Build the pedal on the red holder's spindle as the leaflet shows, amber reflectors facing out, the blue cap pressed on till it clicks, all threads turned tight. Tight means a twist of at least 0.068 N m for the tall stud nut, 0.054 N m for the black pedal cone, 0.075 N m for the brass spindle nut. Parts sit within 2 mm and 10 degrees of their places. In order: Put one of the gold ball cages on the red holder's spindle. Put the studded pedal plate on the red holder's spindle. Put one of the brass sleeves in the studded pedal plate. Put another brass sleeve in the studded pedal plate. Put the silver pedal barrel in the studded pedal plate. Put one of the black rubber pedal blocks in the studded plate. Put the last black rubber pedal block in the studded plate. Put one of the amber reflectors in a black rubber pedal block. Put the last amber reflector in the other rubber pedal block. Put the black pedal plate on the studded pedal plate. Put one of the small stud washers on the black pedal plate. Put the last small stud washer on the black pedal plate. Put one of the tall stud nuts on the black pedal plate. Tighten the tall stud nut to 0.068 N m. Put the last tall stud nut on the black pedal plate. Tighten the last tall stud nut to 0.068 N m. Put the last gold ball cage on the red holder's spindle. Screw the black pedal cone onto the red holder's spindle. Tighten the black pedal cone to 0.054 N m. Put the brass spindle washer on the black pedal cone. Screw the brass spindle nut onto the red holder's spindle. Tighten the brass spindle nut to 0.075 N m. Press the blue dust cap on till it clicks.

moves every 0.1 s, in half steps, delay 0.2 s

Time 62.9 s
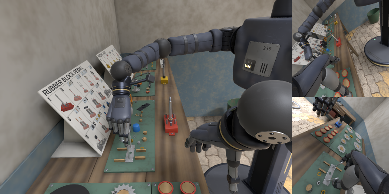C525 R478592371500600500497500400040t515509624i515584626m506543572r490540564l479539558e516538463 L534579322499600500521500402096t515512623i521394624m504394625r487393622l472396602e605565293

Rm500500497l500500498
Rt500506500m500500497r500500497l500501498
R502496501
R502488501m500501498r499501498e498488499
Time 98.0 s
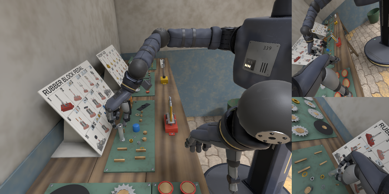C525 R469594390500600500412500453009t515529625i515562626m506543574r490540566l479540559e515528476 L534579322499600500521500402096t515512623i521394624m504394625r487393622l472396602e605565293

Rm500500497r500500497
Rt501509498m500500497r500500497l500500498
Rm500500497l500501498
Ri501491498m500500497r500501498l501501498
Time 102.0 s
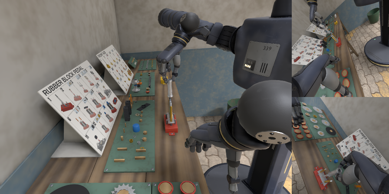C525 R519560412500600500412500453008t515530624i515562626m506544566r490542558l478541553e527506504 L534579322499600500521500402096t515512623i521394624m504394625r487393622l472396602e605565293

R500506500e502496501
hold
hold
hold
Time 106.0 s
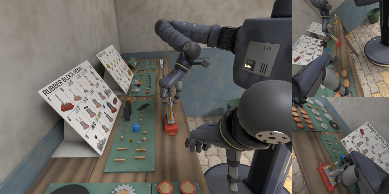C525 R520584412496600501412497453017t515525624i515569625m506543573r490541565l478539559e522517500 L534579323499600500521500402096t515512623i521394624m504394625r487393622l472396602e605565293

R499446502
R497436501500504500500i500501500e513460506
R491454504500514500500e508466498
R482480506500522500500
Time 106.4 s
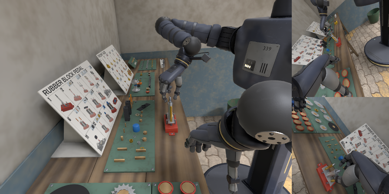C525 R520578412496600500412497453019t515523624i515570625m506544575r490540566l478539559e523514501 L534579322499600500521500402096t515512623i521394624m504394625r487393622l472396602e605565293

R472496506500530500500
R469500509500534500500
R469502509500536500500
R469502509500538500500
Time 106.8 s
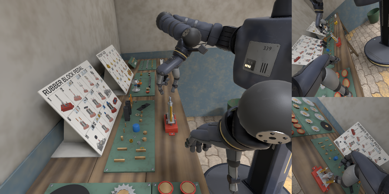C525 R516571413496600501405497468020t515523624i515571625m506544575r490540566l478539559e524510499 L534579322499600500521500402096t515512623i521394624m504394625r487393622l472396602e605565293

R469504509500538500500
R469508509500538500500e493496477
R469510509499538502500
R469508509499536502500
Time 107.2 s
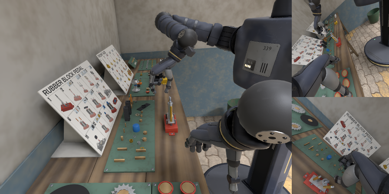C525 R509572415497600501400497495020t515523624i515571625m506544575r490540566l478539559e522510495 L534579322499600500521500402096t515512623i521394624m504394625r487393622l472396602e605565293

R470510510500536500500
R470510510500538500500
R470512510500538500500
R471510508500538500500e494504475
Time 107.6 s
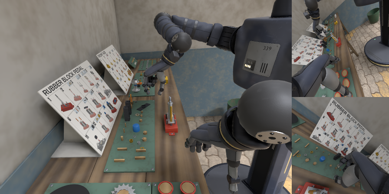C525 R502574417497600501403497523020t515523624i515571625m506544575r490540566l478539559e520511490 L534579322499600500521500402096t515512623i521394624m504394625r487393622l472396602e605565293

R469510509500538500500e495502478
R469510509498536499500
R470512510500536500500e496504481
R471512508500538500500e499490471
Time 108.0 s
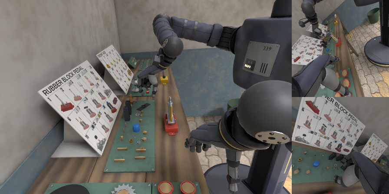C525 R495577420498600502415498553020t515523624i515571625m506544575r490540566l478539559e519513484 L534579322499600500521500402096t515512623i521394624m504394625r487393622l472396602e605565293

R470510507500538500500e499492471
R470508507499536502500e498502477
R470510510500536500500e500496474
R469510511500538500500e501492472
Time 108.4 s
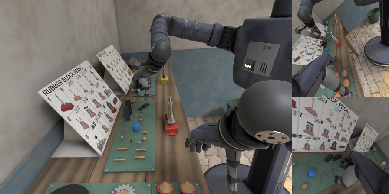C525 R488579421499600501434498575020t515523624i515571625m506544575r490540566l478539559e518512478 L534579322499600500521500402096t515512623i521394624m504394625r487393622l472396602e605565293

R469510509499538502500e499502476
R471512508498536499500
R471512508498536499500
R470510510500538500500
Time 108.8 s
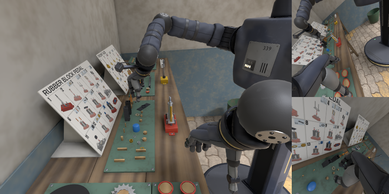C525 R481582424499600501458499591020t515523624i515571625m506544575r490540566l478539559e518513472 L534579322499600500521500402096t515512623i521394624m504394625r487393622l472396602e605565293

R470510510500538500500
R470510510499536502500
R471510508499532502500
R477510507500528500500
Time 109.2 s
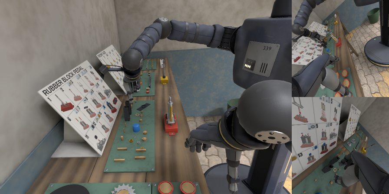C525 R476584425500600501482499598020t515523624i515571625m506544575r490540566l478539559e517517468 L534579323499600500521500402096t515512623i521394624m504394625r487393622l472396602e605565293

R485516505500520500500
R493520503500510500500
R497512501
hold
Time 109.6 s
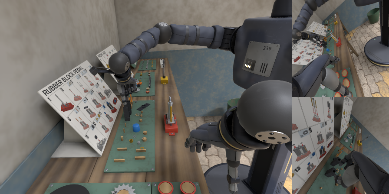C525 R471587427500600500503500600020t515523624i515571625m506544575r490540566l478539559e516522463 L534579322499600500521500402096t515512623i521394624m504394625r487393622l472396602e605565293

hold
hold
hold
R501510503
R502520501
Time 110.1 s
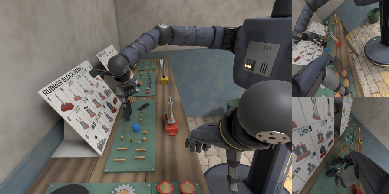C525 R470588427500600500504500600020t515523624i515571625m506544575r490540566l478539559e516523463 L534579322499600500521500402096t515512623i521394624m504394625r487393622l472396602e605565293

R500528500500498500500
R500528500
R502524501e499506494
R502516501
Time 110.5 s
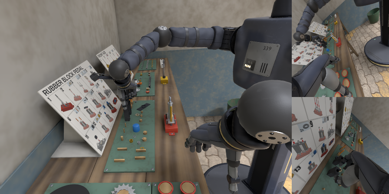C525 R470594427500600500503500600020t515523624i515571625m506544575r490540566l478539559e516526463 L534579322499600500521500402096t515512623i521394624m504394625r487393622l472396602e605565293

hold
R500502500
Rt500504500i500496500
Rt500505500i500495500
